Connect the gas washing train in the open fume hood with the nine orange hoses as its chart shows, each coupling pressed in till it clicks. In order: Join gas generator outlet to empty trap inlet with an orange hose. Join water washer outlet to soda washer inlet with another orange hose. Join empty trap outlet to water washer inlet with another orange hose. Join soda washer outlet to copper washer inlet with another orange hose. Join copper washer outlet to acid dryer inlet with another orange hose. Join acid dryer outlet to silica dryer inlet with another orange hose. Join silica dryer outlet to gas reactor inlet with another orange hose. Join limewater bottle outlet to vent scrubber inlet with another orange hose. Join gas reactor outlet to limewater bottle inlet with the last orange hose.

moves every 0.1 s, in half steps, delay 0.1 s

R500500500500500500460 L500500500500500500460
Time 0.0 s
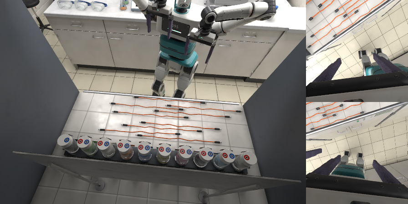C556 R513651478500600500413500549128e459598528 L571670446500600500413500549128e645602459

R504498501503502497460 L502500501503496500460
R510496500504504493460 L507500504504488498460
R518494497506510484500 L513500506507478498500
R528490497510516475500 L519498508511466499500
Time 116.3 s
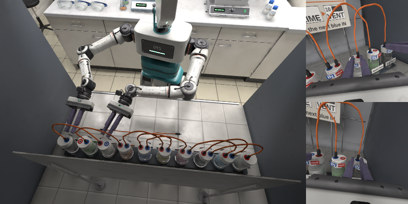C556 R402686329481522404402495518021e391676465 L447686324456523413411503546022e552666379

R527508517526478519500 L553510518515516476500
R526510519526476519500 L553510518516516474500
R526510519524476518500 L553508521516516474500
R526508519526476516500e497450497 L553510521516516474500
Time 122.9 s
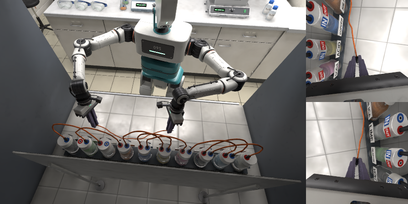C556 R421709349506595470461475411011e403648442 L525709341486596477478520595012e606648381

R472470493478520479500 L460470492484482526500
R472470493477520481500 L458470491485484524500
R475470492477522481500 L458468491485484524500
R479470491477522481500 L459470490482484524500
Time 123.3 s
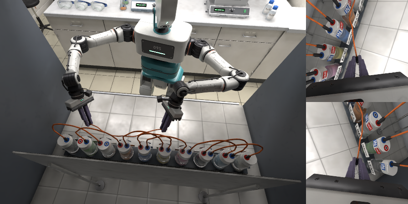C556 R415703347513587453443468424011e395651453 L516702339472589463461524589012e608649382

R482470488477520481500 L459470490482484524500
R483470486477520481500 L455470489484484526500
R486470486477522478500 L453470487485484524500
R489470485477522478500e486504533 L455470486485482524500e479502491
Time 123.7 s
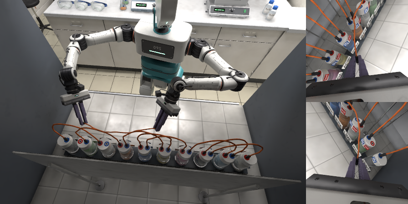C556 R411696344516575436427465441011e390653461 L507696337462577449445526580012e607650382

R489468485477522481500 L455468486484482526500e472500490
R489468485477522481500 L456468487482484524500
R489472485477522481500 L456468487482484524500
R490472484477520481500 L449468486484484526500
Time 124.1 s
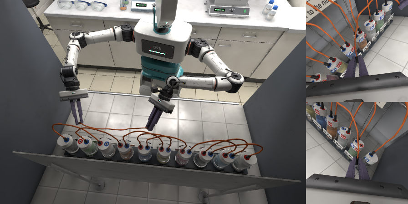C556 R409689341515560422413469460011e388655468 L497689334457563435431524568012e601650379

R495472481478520482500 L440470484485484524500
R505472475478520482500 L427474478485484521500
R514474470480520483500 L417476475485486521500e411510486
R521478465480518483500 L407474475485486521500
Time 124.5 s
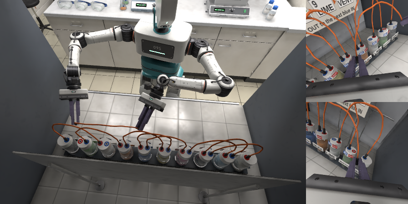C556 R408683337509545411405477479011e387657470 L484682330456547423420517557012e588654376

R525476464480518483500 L404474475486486520500
R524476465481518482500 L402478474486488520500
R521478465483518483500e508522484 L406480472486488520500e398514514
R517488464483516486500e519538464 L419488472488488518500
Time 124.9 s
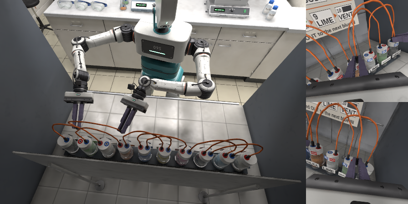C556 R413678329501531405401488495011e389663465 L463677324459532415412510546012e566657375

R511498462485514487500 L438496472489490517500
R502512466488512490500 L460512470491492514500
R500516469489510494500 L477518471492494509500
R498518477493506496500 L489518478
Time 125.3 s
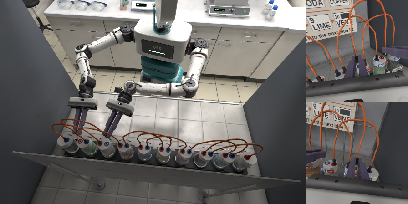C556 R415677321494521402400497506011e394671457 L449676318463521409408502538012e549661379

R499514486495504496500 L496514486497498503500
L498508493
hold
R500498500
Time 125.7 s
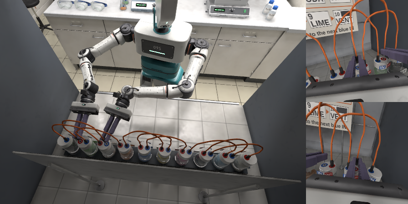C556 R415680318491517402400500510011e396676454 L447679315464517408407500536012e547664381

hold
R498500499
hold
R500502500 L501502498
R500508500 L501508498
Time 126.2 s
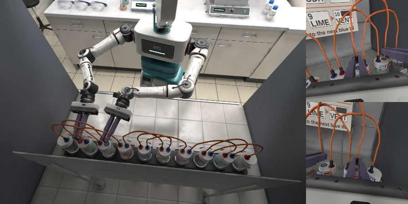C556 R415680318491517402400500510011e396676454 L448679315464517408407500536012e547664381

R501514498 L501516498
R501518498 L501520498
R501522498 L501522498
R500524500502500501500 L500524500501500498500e499506502
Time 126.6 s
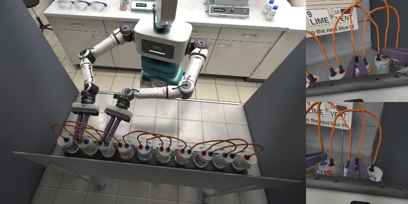C556 R415683317491517402400500509011e397678454 L448682314464517408407500536012e547666381

R498526499 L500526500e499506502
R498536499506500499500 L501534498504500498500e499510502
R498542499 L500542497507500498500e499510502
R498546499508500499500 L500548497508500496500
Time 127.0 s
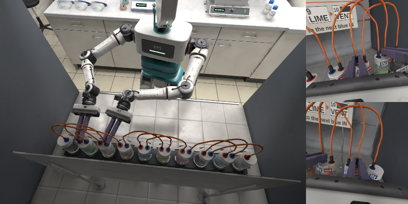C556 R415685318491516402400500509011e398680455 L448685314464516408407500536012e547667381

R497550497 L500550497
R497550497 L500544497
R498538499510502498500 L500540497
R498530499510502498500 L500532497
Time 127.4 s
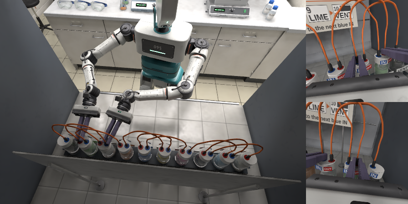C556 R415686318491516402400499509011e398681455 L448686314464515408407500537012e546668381

R498520499507500498500 L501520498508500496500
R498508499504500498500 L501508498505500497500
R498502499503500500500 L500502500503498497500
L500500500
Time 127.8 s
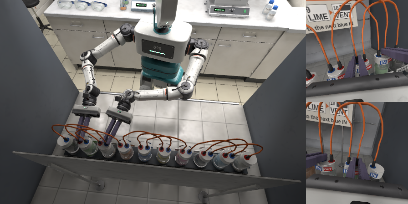C556 R415686317491517402400500509011e398681455 L448686314464516408407500537012e547668381

hold
hold
R499502502500500500510 L502500501500500500510
hold
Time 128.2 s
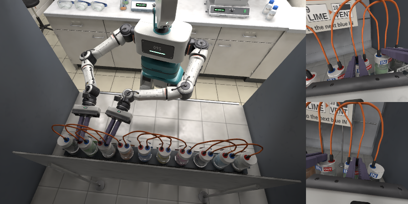C556 R415686317491517402400500509011e398681455 L448686314465517408407500536012e546667381

hold
R500498500
hold
hold
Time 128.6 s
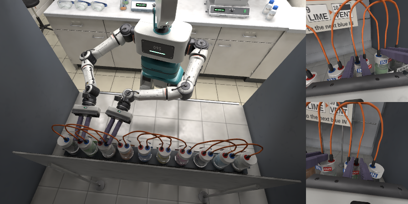C556 R415687318491517402400500509021e397681455 L448686314464517408407500536022e547668381

R500500503 L500500503
R501500511e494494508 L505498509
R502498525 L509498523
R505494541 L515496538
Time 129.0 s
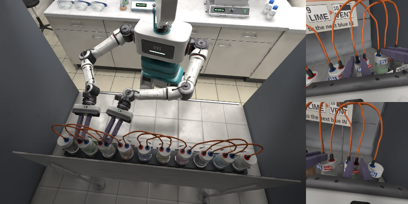C556 R415687319491517402400500509021e397680456 L449686316465517408407500536022e547667381

R507494558500500500525 L517496555500500500525e515498494
R508494572 L519494568e515494494
R508492582 L522492580e511496496
R508492590 L523492589e507500498
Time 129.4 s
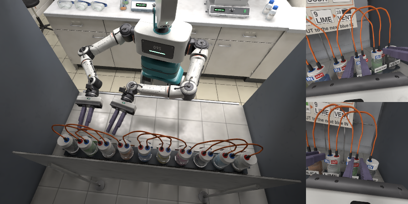C556 R416685333491517402400500509023e392680465 L453685329464517408407500536030e551667379

R508492590 L523492589e496502502
R508492584 L520494582e489502504
R506494568 L515496567
R505496548 L510498547
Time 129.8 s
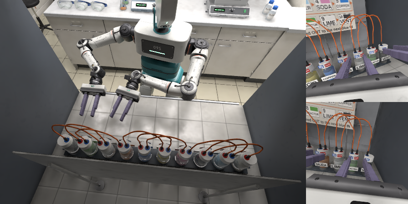C556 R418683352491517402400500509046e387677481 L457683347464517408407500537047e551667379

R502498525 L504498527
R501500508 L502500510
hold
hold
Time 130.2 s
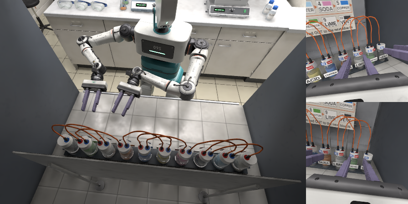C556 R419683357491517402400500509046e386675487 L458683352464517408407500536047e549668380

hold
hold
hold
hold
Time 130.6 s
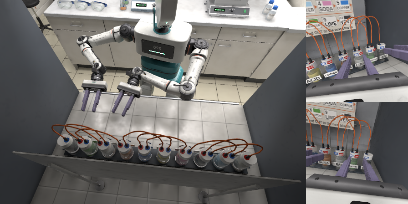C556 R419683357491517402400500509046e386675487 L458683352464517408407500536047e549668380

hold
hold
hold
hold
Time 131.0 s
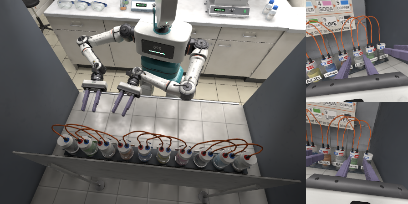C556 R419683357491517402400500509046e386675487 L458683352465517408407500536047e549668380

done
